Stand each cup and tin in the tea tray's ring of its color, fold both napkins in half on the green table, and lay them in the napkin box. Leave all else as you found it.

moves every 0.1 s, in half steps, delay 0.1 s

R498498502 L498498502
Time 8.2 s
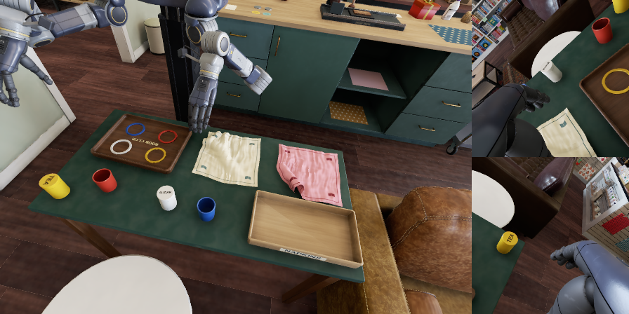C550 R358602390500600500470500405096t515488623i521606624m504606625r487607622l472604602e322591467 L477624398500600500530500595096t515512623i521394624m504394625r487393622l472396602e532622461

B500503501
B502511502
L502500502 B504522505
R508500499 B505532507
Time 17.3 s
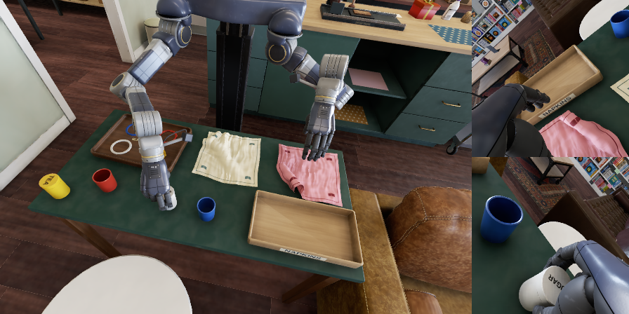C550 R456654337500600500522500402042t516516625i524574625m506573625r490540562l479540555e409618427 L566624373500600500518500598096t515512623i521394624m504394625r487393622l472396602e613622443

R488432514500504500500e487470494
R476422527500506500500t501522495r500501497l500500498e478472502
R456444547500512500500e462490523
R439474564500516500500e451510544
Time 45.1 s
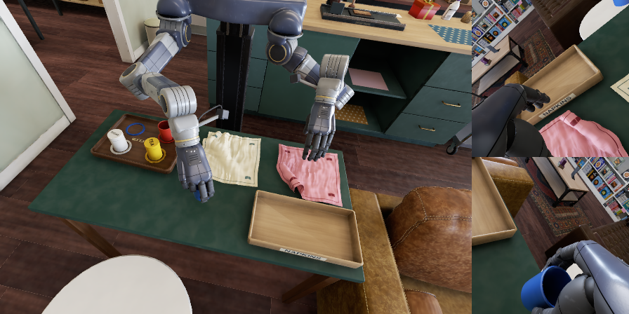C550 R484628333500600500536500407045t515514625i524573626m506574625r490541559l479540553e426602414 L566624373500600500518500598096t515512623i521394624m504394625r487393622l472396602e613622443

R431496576502518500500r500501498l500501499
R431500578502516500500e432524541
R433500577502516500500e433524547
R431502578502516500500r499502499e440524550
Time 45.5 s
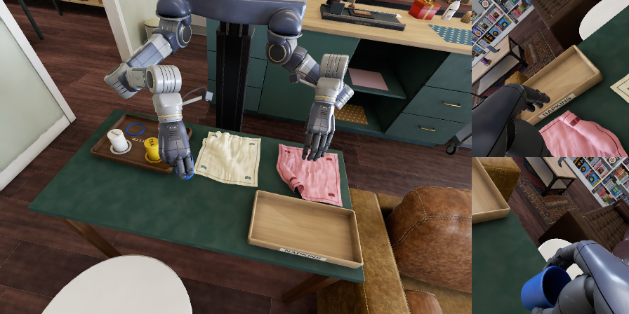C550 R470626349500600499525499403045t515514625i524573626m506574625r490542556l478541551e410608423 L566624373500600500518500598096t515512623i521394624m504394625r487393622l472396602e613622443

R431500578500518500500e446522551
R431500578500518502500e449522554
R431500578502516502500e452524558
R433500577502516500500e456522561
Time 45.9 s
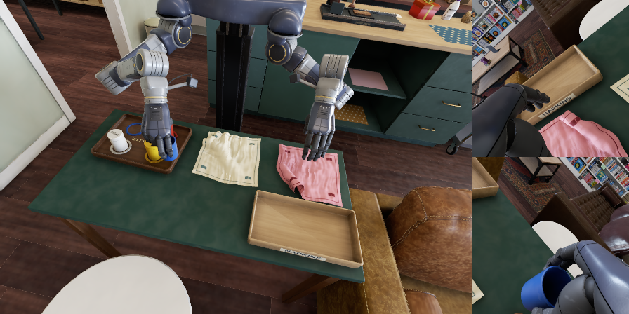C550 R453626368500600499510499401045t515514625i524573626m506574625r489543556l478542551e394614438 L566624373500600500518500598096t515512623i521394624m504394625r487393622l472396602e613622443

R433502577502516500500e459522565
R431500578502516500500
R431500578502518500500
R433500577502518500500
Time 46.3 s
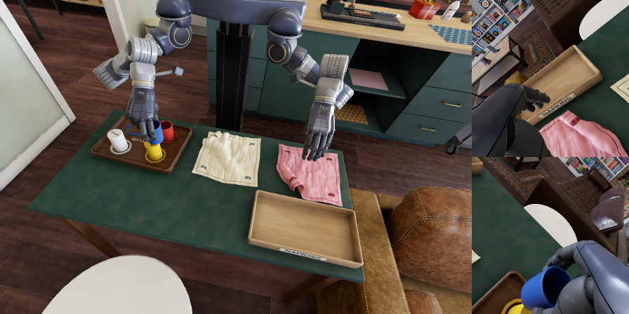C550 R440626383500600499499499400045t515514625i524573626m506574625r489543556l478542551e388618449 L566624373500600500518500598096t515512623i521394624m504394625r487393622l472396602e613622443

R433500576502516500500e465506586
R433500576502516500500e463494596
R431498578500518500500e469490605
R433500577500516500500e480492612
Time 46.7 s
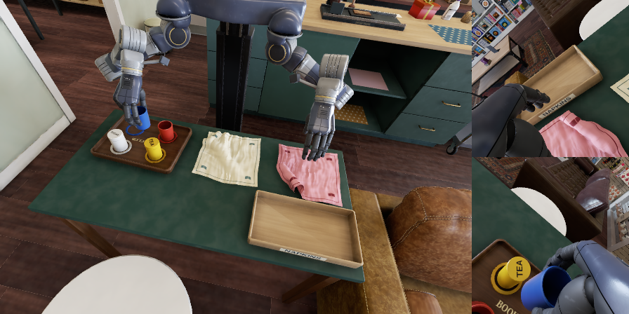C550 R425627399500600500486500401045t515514625i524573626m506574625r489543556l478542551e381621468 L566624373500600500518500598096t515512623i521394624m504394625r487393622l472396602e613622443

R435502575502516500500e495508607
R440520570502516500500e521534600
R448542560502514500500e540554596
R468566536e557568577
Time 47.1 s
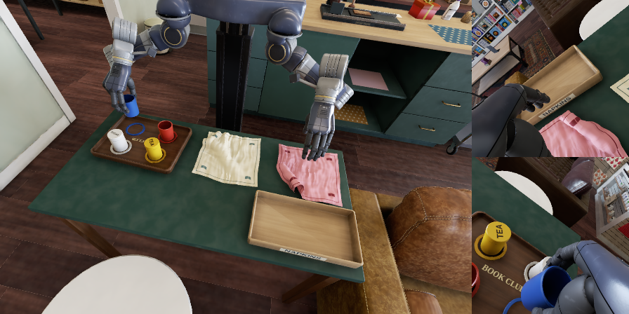C550 R409630417500600500472500404045t515514625i524573626m506574625r489543556l478542551e383627498 L566624373500600500518500598096t515512623i521394624m504394625r487393622l472396602e613622443

R486582515500502502500e570578550
R499572504
R502550502
R500524502
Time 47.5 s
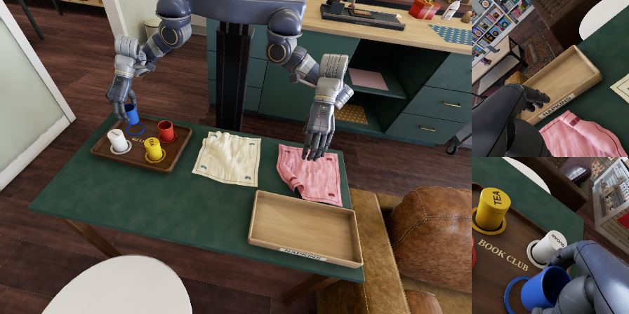C550 R406644420500600500470500405045t515514625i524573626m506574625r489543556l478542551e394639506 L566624373500600500518500598096t515512623i521394624m504394625r487393622l472396602e613622442

hold
hold
hold
R500516500
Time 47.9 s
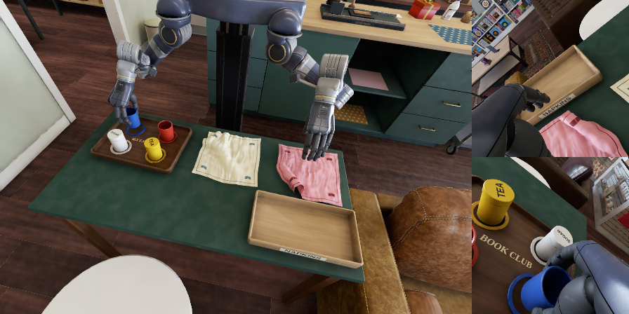C550 R406648420500600500470500405045t515514625i524573626m506574625r489543556l478542551e397641507 L566624373500600500518500598096t515512623i521394624m504394625r487393622l472396602e613622442

R502532500
R502530500
R500520502
hold
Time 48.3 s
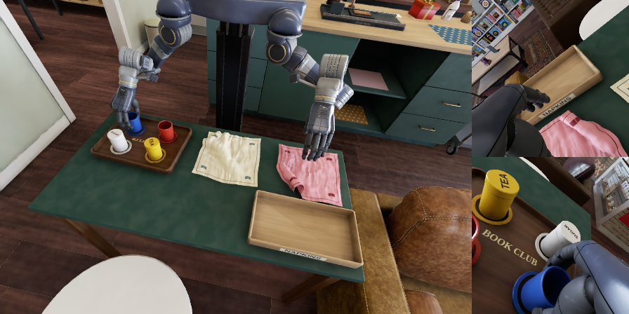C550 R406653420500600500470500405045t515514625i524573626m506574625r489543556l478542551e401644509 L566624373500600500518500598096t515512623i521394624m504394625r487393622l472396602e613622442

R500502502
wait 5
R500500502
hold
hold
Rt501512499i499494499m500494499
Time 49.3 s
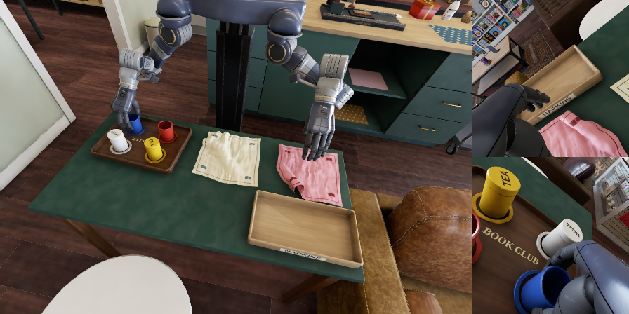C550 R406654420500600500470500405045t515514625i524573625m506574625r489543556l478542551e403645510 L566624373500600500518500598096t515512623i521394624m504394625r487393622l472396602e613622442

R500500500t500501500i500499500m500499500
Rt500499500i500502500m500502500
Rt500498500i500503500m500503500
Rt500497500i500504500m500504500
Rt500493500i500510500m500509500r500499502l500499502
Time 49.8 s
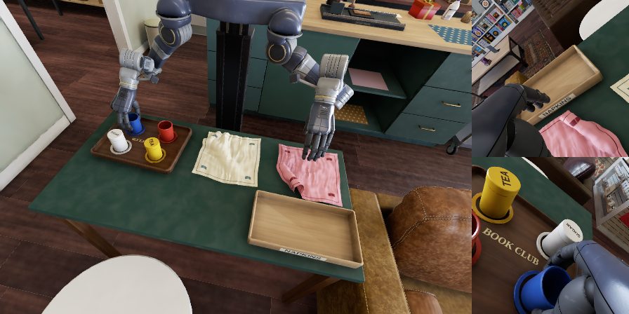C550 R406654420500600500470500405051t515511625i524576626m506577626r489543556l478542551e403645510 L566624373500600500518500598096t515512623i521394624m504394625r487393622l472396602e613622442

Rt500488500i500516500m500515500r501496503l500499504
Rt500492500r500499505l500499503
Rr500499503l501499505
Ri499502500r500501505
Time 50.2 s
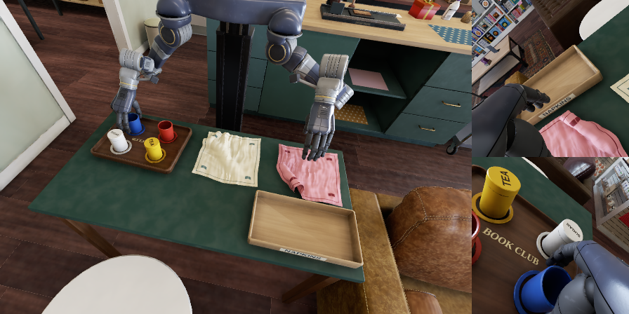C550 R406654420500600500470500405076t515501625i524591626m506591626r490541560l478540555e403645510 L566624373500600500518500598096t515512623i521394624m504394625r487393622l472396602e613622442

R500490502t500501500l501499504
R500474502l500500502
R500454502r500500502l500500501
R500432502e442460464
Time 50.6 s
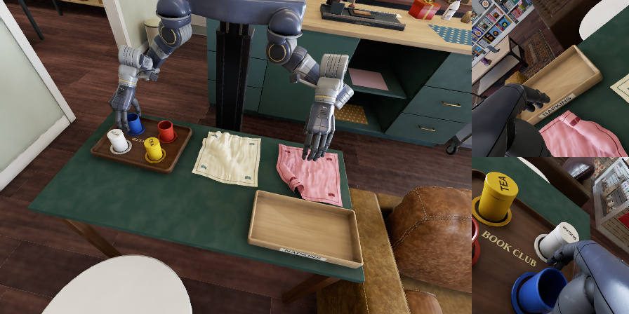C550 R406649420500600500470500405076t515501625i524593626m506592626r490541564l478539559e398642507 L566624373500600500518500598096t515512623i521394624m504394625r487393622l472396602e613622442

R500420502r500499501e433446457
R500418502r500499501e437440455
R500430502e450446460
R500448502e461452477
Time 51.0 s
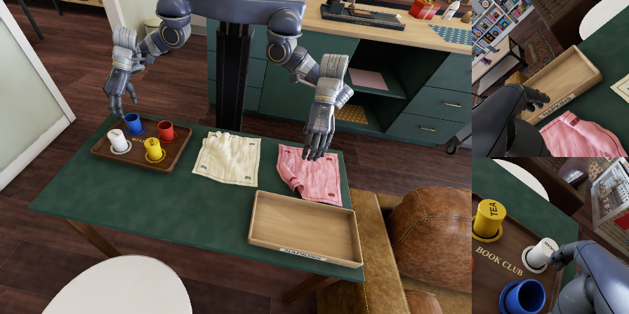C550 R406633420499600500470500405076t515501625i524593626m506592626r490540566l478539559e388633500 L566624373500600500518500598096t515512623i521394624m504394625r487393622l472396602e613622443

R500468502e474462493
Re489482498
hold
hold
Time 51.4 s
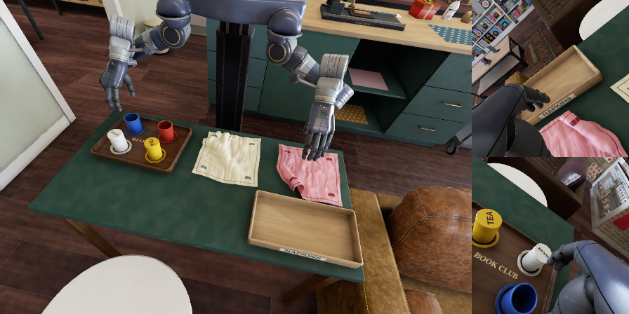C550 R406628420500600500470500405076t515501625i524593626m506592626r490540566l478539559e382625497 L566624373500600500518500598096t515512623i521394624m504394625r487393622l472396602e613622443

hold
hold
B499506500
B498517500
B497529500
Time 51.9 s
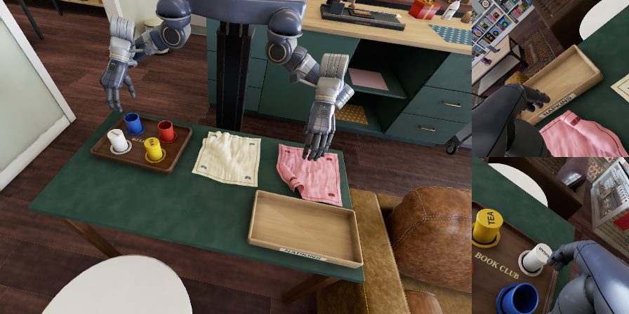C550 R407628420500600500470500405076t515501625i524593626m506592626r490540566l478539559e383625497 L567624373500600500518500598096t515512623i521394624m504394625r487393622l472396602e614622443

B495540499
B494549499
B494555499
B493560499
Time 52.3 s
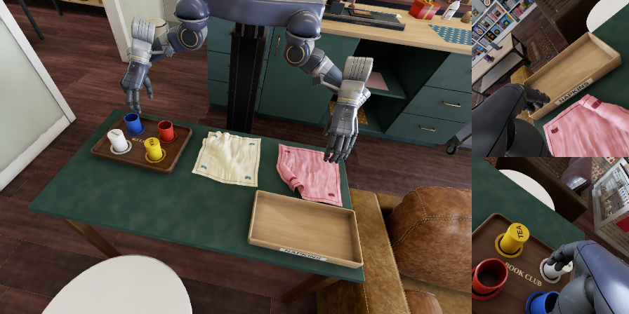C550 R427628419500600500470500405076t515501625i524593626m506592626r490540566l478539559e399625496 L586624372500600500518500598096t515512623i521394624m504394625r487393622l472396602e630622441

B493562499
B493562499
B493560500
B493556500
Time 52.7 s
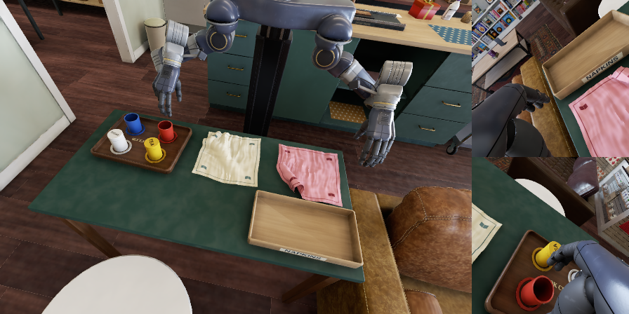C550 R454628417500600500470500405076t515501625i524593626m506592626r490540566l478539559e427625495 L614624370500600500519500598096t515512623i521394624m504394625r487393622l472396602e657622439

B494549499
B496540499
B497530499
B498519500
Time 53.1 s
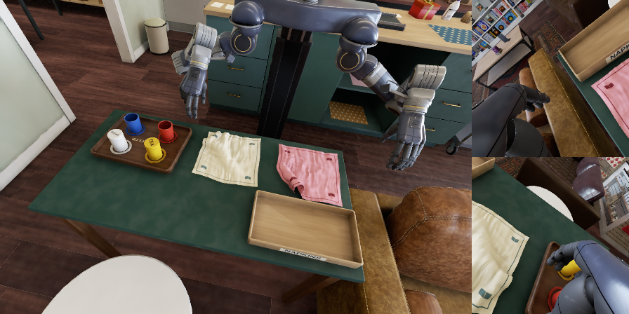C550 R475628416499600500470500405076t515501625i524593626m506592626r490540566l478539559e449625493 L635624368499600500519500598096t515512623i521394624m504394625r487393622l472396602e680622437

hold
hold
hold
hold
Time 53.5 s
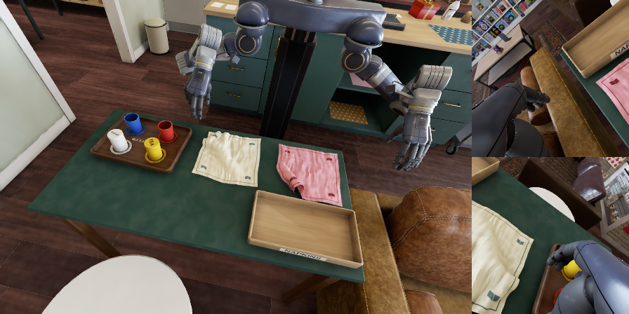C550 R477628415500600500469500405076t515501625i524593626m506592626r490540566l478539559e454625493 L636624368500600500519500598096t515512623i521394624m504394625r487393622l472396602e684622436

hold
hold
hold
hold
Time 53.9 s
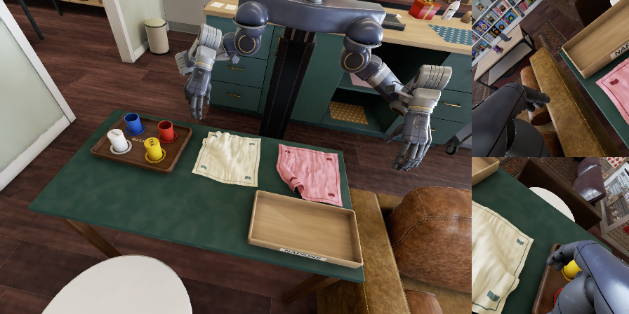C550 R478628415500600500470500405076t515501625i524593626m506592626r490540566l478539559e454625493 L637624368500600500519500598096t515512623i521394624m504394625r487393622l472396602e684622437

hold
hold
Li501500500r500508501l500501501
Li502500500m501500500r500538496l502520507
Li502500500m502500500r502563471l505552498
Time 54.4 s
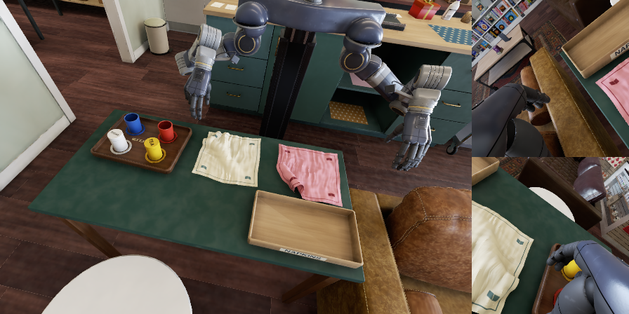C550 R478628415500600500470500405076t515501625i524593626m506592626r490540566l478539559e454625493 L637624368500600500519500598096t515512623i522395624m504394625r487399622l472397603e684622437

Lr502553450l507562471
Lr502525452l505540452
Lr501504474l502513464
Ll500500483
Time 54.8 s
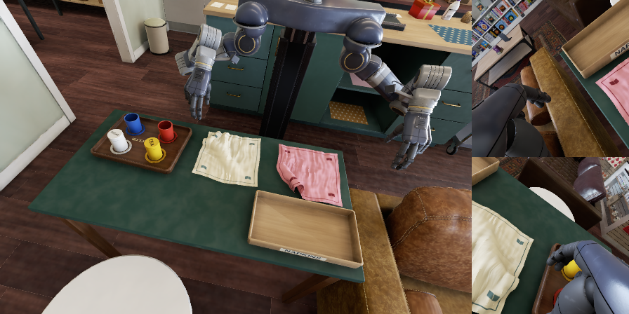C550 R478628415500600500470500405076t515501625i524593626m506592626r490540566l478539559e454625493 L637624368500600500519500598096t515512623i523394624m506394625r490460576l479462578e684622437

Lr500500498
R500502500t500495500i500505500m500505500 L489502504t500495501i501508501m500505500r500500498l500499497
R501506496500498500500 L469506508500502500500
R502510491500496500500 L443512511t500495501m500505500
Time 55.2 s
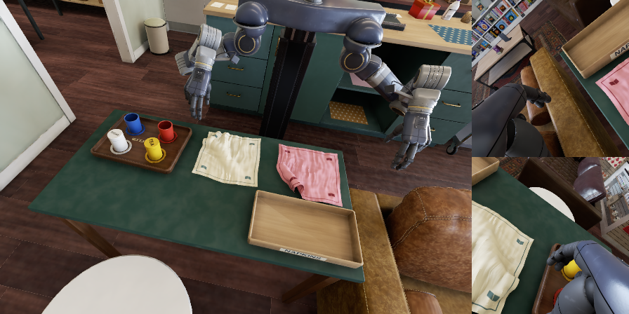C550 R478628415500600500470500405082t515498625i524596626m506595626r490540566l478539559e454626492 L635624368500600500519500598096t515509624i524400625m506397625r490460566l478461560e684622435

R502516487500494500500 L421518513500502500500t500495500i500501500m500505500
R503520483500494500500 L407522516500504500500t500493501i499503500m500503500l501500499e477502454
R503520483498494500500 L401524517500506500500t500498500i499500500m500502500l501500500e471498446
R503518485498494500500 L401522517e464500440
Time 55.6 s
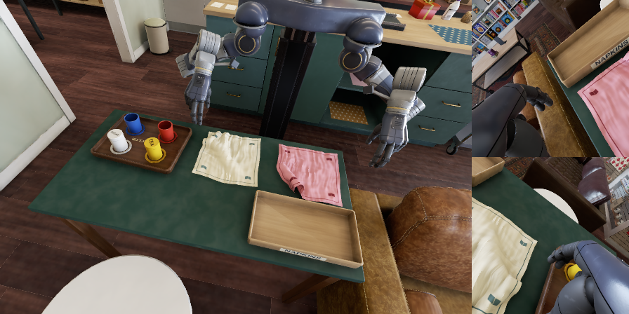C550 R478632412500600500473500404086t515496625i524598626m506597626r490540566l478539559e455628492 L620628370500600500521500598086t515503624i524403625m506402625r490460566l478461560e680623428

R503518483500494500500 L404522518498504500500i500499500e456500439
R505520483500494500500 L404524518498504500500e449498438
R503520483498494500500 L401524517500504502500e441498436
R503518483498494500500 L401522517500504502500e433498437
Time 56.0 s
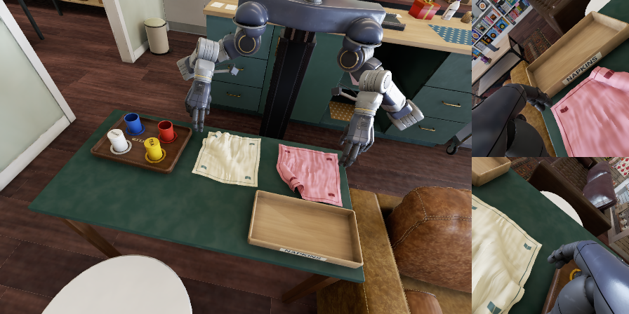C550 R479636408500600500478500402086t515496625i524598626m506597626r490540566l478539559e456630491 L598634374500600500524500597086t515503624i523403625m506402625r490460566l479461560e671622415

R503518483500494500500 L403522516500504500500e428498443
R505518485500494500500 L405522516498504500500e423498450
R503520485500494500500 L403522516498504500500e420498454
R503520483498494500500 L404522518500506500500e415498461
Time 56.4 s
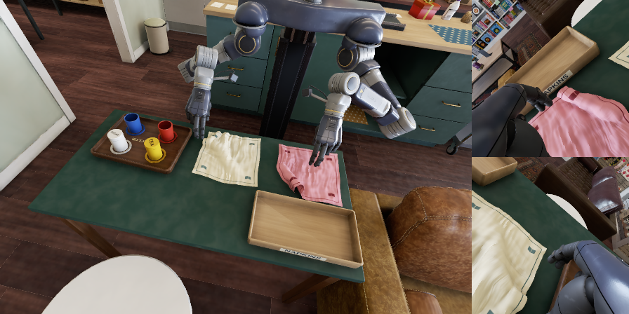C550 R479641404500600500483500402086t515496625i524598626m506597626r490540566l478539559e458632490 L576639377500600500527500596086t515503624i523403625m506402625r490460566l479461560e654621402

R505518483498494500500 L404522518e414498468
R505518483500494500500 L403524516500504502500e414498476
R505518483500494500500 L403522516498504502500e415498482
R505518483498494500500 L405522516498504502500e414498488
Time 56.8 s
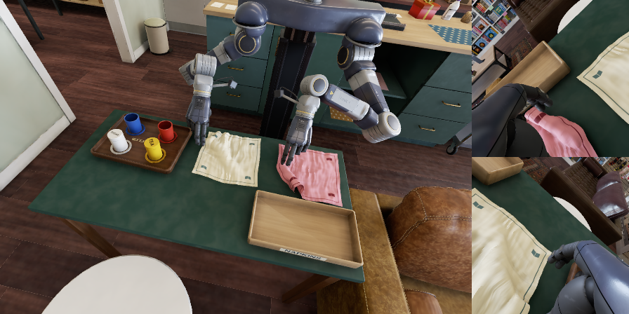C550 R480645400500600500487500401086t515496625i524598626m506597626r490540566l478539559e459634488 L554644381500600500530500595086t515503624i523403625m506402625r490460566l479461560e635621394

R503518485498494500500 L407522516498504500500e417496493
R504516487500494500500 L419518515500504500500e429496499
R504512489 L439514512500504502500e448500504
R505506493500498500500 L465508507e470502504
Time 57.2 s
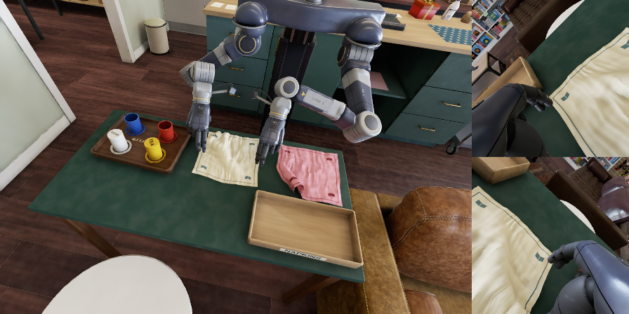C550 R480649396500600500492500400086t515496625i524598626m506597626r490540566l478539559e460635487 L534649384501600500533500594086t515503624i523403625m506402625r490460566l479461560e616619392

L489502504e490498500
hold
hold
hold
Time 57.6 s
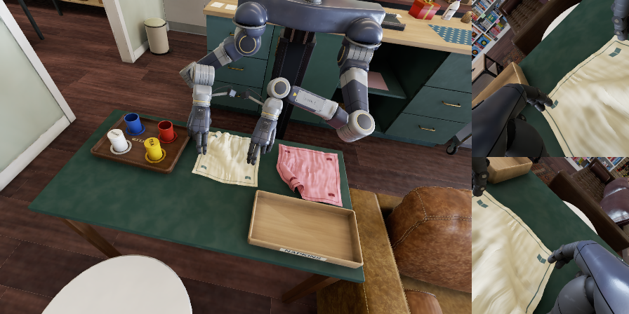C550 R481650395500600500493500400086t515496625i524598626m506597626r490540566l478539559e460636487 L529650385500600500534500594086t515503624i523403625m506402625r490460566l479461560e612619392

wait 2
R504496501 L504498501
hold
R502498502
hold
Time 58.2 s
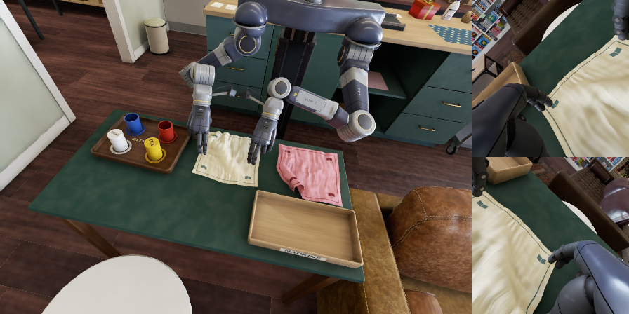C550 R481650395500600500493500400086t515496625i524598626m506597626r490540566l478539559e460636486 L529650385500600500534500594086t515503624i523403625m506402625r490460566l479461560e613619392

hold
R502520502 L503520504
R503542504 L503542504
R503546504498498500500 L503548504
R503542504 L501542504500502500500
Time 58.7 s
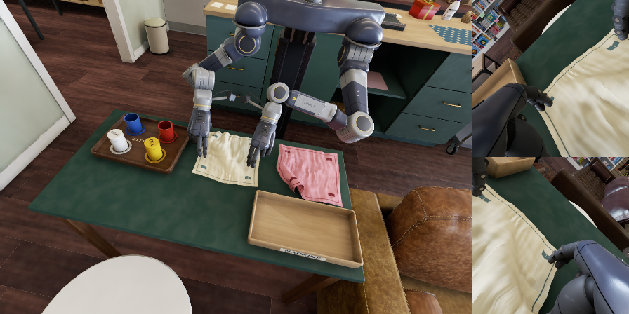C550 R481656395500600500493500400086t515496625i524598626m506597626r490540566l478539559e462638488 L529656385500600500534500594086t515503624i523403625m506402625r490460566l479461560e613622394

R503532504 L501530504
R502520502 L502520502
R502508502
L502502502
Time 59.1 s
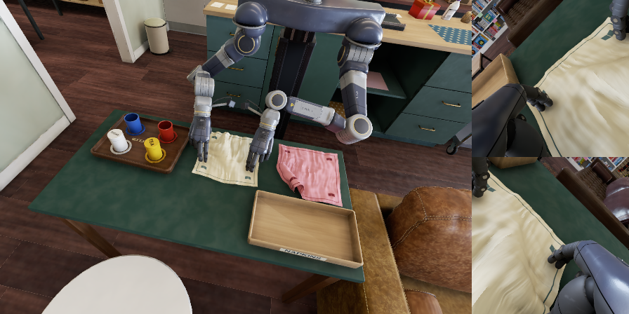C550 R481663395500600499494499400086t515496625i524598626m506597626r490540566l478539559e467642492 L529663385500600500535500594086t515503624i523403625m506402625r490460566l479461560e615626395

Ri500501500
Rt500505501i500498500m500497500r500500499
Rt500509501i500496501m500495500r500500497l501500497
R502500502t500509501 L502500502
R502502500r500500497
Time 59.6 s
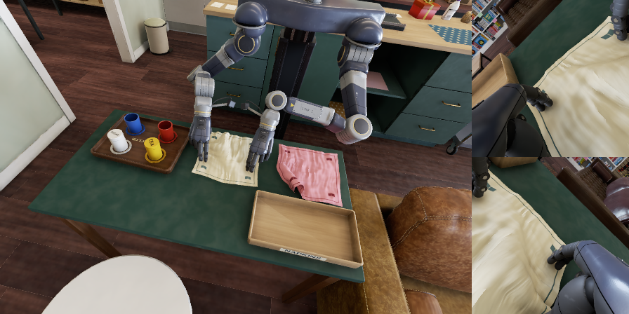C550 R481663396500600499494499400079t515500625i524595626m506594626r490540564l479539558e467642492 L529663386500600500535500594086t515503624i523403625m506402625r490460566l479461560e615626396

R502502500500500500500t500503500i500499500r500500497l500500498 L502502500
Rt500501500i500500499m500501500l500500498
Rt500499500i500501499r500501498l500501498 Lm501501500
Rl500501500
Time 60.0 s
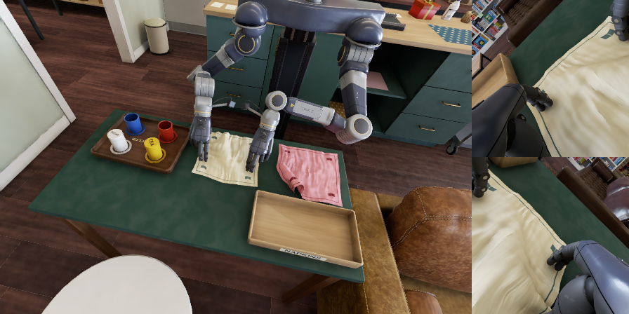C550 R481663395500600499494499400078t515501625i524594626m506593625r490540561l479540555e467642492 L529663385500600500535501594086t515504624i523403625m506402625r490460566l479461560e615626396

Rr500501501l500500501
Rr500500502l500499502 L500500502500500500500
Rt500499499r500500503
R500504502i500501500l501500502
Rr500500502 L502502502
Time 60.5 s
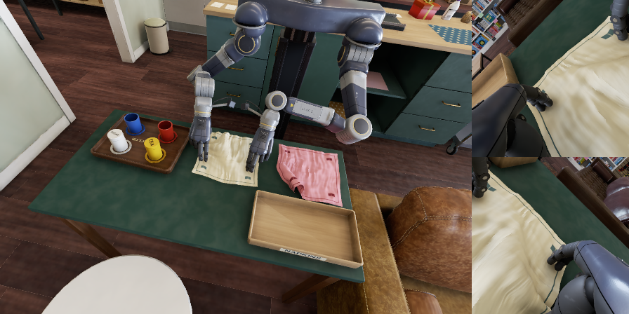C550 R481663395500600499494499400079t515500625i524595626m506593625r490541563l478539556e467642492 L529663385500600499535501594086t515504624i523403625m507403625r490460566l479461560e615626396

Ri500499500m500501500
Rl500500501 Lm500501501
hold
Rt500501500m500499500r500500501
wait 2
R502504502i500499500
R502506502 L500504502
hold
Lt499499501
hold
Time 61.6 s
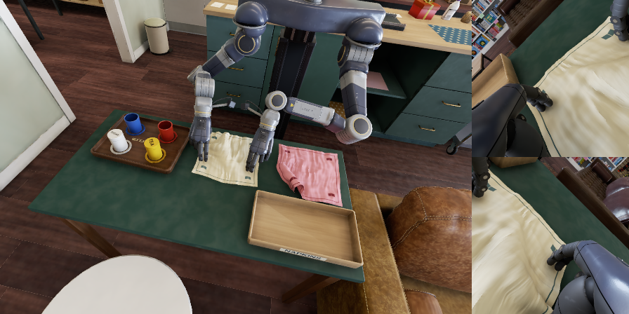C550 R481663395500600499494499400078t515500624i523593626m506593625r490541565l479540558e467643492 L529663385500600499535501594086t515504624i523403625m506403625r490460566l479461560e615626396

hold
L502504502t500499500
Li500502500m500501500
Rt500503501i500499500 Lt500494501i500504501m500504500r500500498l500500498
Rt501509501i500496500m500496500r500500499 Lt500487502i500507501m500507500r500500497
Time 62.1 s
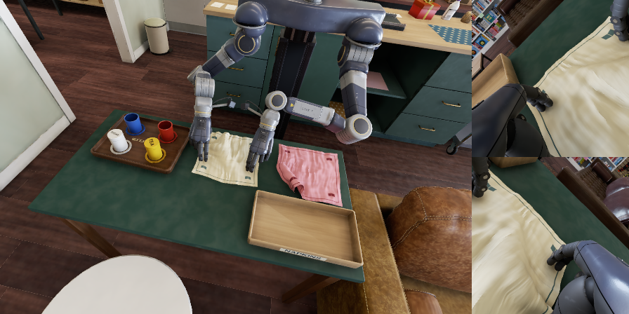C550 R481663395500600499494499400078t515500624i523593626m506593625r490541565l479540558e467643492 L529663385500600499535501594085t515503625i523405626m506403625r490460566l479461559e615626396

Rt501515501i500493500m500493500r499500497l500500498 Lt501482502i500508501m500510500r500500497l501500497
Rt501519500i500492500m500490500 Lr500500497
R500506500t501520500m500491500r500500497l501500498 Lt501485500i500505500m500507500r500500497l501499497
Rt501519499i500494500m500492499r500500497l501501498 Lt501486500i500504500m500504500r500500497
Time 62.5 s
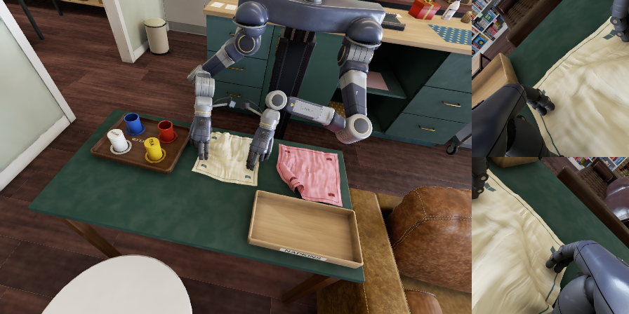C550 R481663396500600500494500400067t514505625i523586626m506587625r490541562l478540556e467642492 L529663386500600500535500594070t515497626i523412626m506412625r490460562l479461556e615626396

Rt501519498i500494499m500493499l501501498 Lt501486499i500504499m500503499r500500497l500500498
Rt501518498i500493499m500493499r500501497l500500498 Lt501487499i500505499m500504499r500499497l500500498
Rt502518498i499491500m500493500l500500498 Lt501486499i500505500m500504500l500500498
Rt502518498i499491500m500493500r500501497l500500498 Lt501485498i500506500m500506500r500499498l500499498
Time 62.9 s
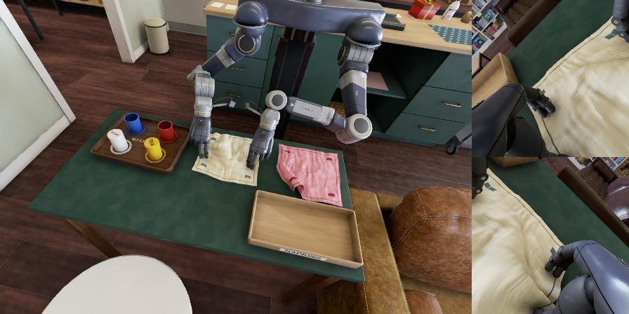C550 R481663396500600500494500400050t514514624i523579625m506578624r490541559l479540554e467642492 L529663386500600500535500594059t515491625i523417626m506416624r490460559l479460553e615626396

Rt502517497i500491499m500493499l500501498 Lt501484498i500507500m500507500r500499498
Rt501512498i500490499m500493499r500501498 Lt501484498i500510499m500509499l500499499
Rt500508498i500490499m500493499l500501499 Lt501486497i499512498m500510498r499499499l500499499
Rt500506499i499490499m500495500 Lt500489497i499513498m500509498r499498499
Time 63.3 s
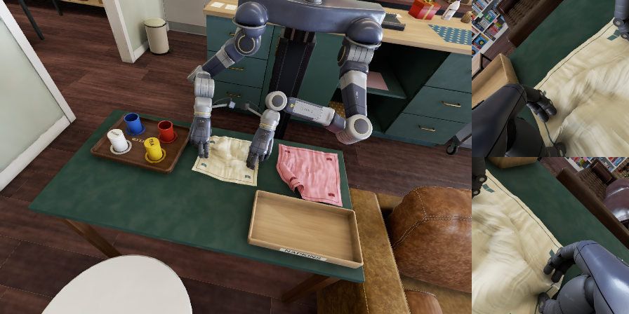C550 R481663395500600498494498400023t516533622i524574625m506569623r490542556l478541552e467643492 L529663385499600499535501594036t516475624i524422625m506425624r490459557l478459552e615626396

Rt500505499i499489499m500495500r499501499 Lt500491498i499513498m500508499
Rt500504500i499489499m500496500 Lt500494499
Rt500504499i499489498m500496499 Lt500495499i500508499m500505500
Rt500504499i499489498m500496499 Lt500495499i500507499m500505500
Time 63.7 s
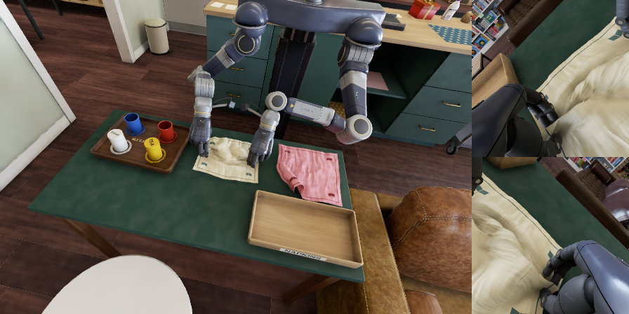C550 R481663395500600498494498400012t516539621i523570625m506563623r490543556l478542551e468643492 L529663385500600499535501594015t516465621i523433624m506435623r490457556l478458551e615626396

Rt500504499i499490498m500496499 Li500507500
Rm500497500 Lt500496500i499506500m500504500
Rt500503500i500493499m500497500 Lt500496499i499506499m500504499
Ri500493499 Lt500496499i499507498m500504499
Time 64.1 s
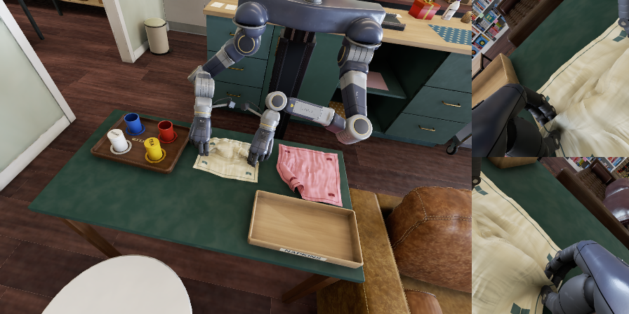C550 R481663395500600498494498400004t516542620i523564624m506558622r489543556l478542551e468643492 L529663385500600499535501594004t516459620i523439624m506441623r490457556l478458551e615626396

Rt500503500m500497500 Lt500496500i500507499m500504500
Ri499493499 Lt500498500i500504499m500502500
Rt500501500m500498500 Lt500498500i500504499m500502500
Rt499498501i500495499m500499500 Lt500500501i500503500
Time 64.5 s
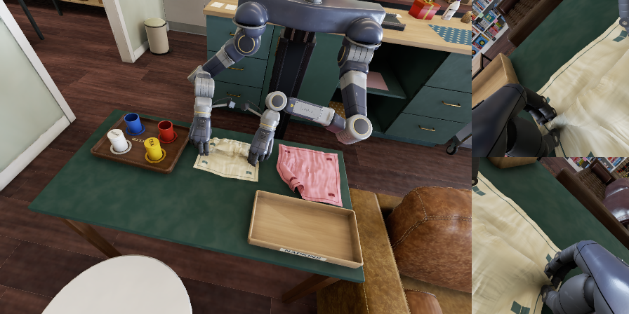C550 R481663395500600498493498400002t516543621i523562625m506557623r489543556l478542551e467643492 L529663385500600499535501594000t516458621i523442624m506443623r490457556l478458551e615626396

Rt499496502i500496500m500500501 Lt499503501i500502500m500500501
Rt499495502i500497500r500500501l501500501 Lt499504502i500501501r500500501
Rt500500501i499495499m500499500r500499503l501499502 Lt500499500i500503500m500501501r500501502l501501501
Rt501508498i499492498m500495499r500499502 Lt501493498i499505499m500504499
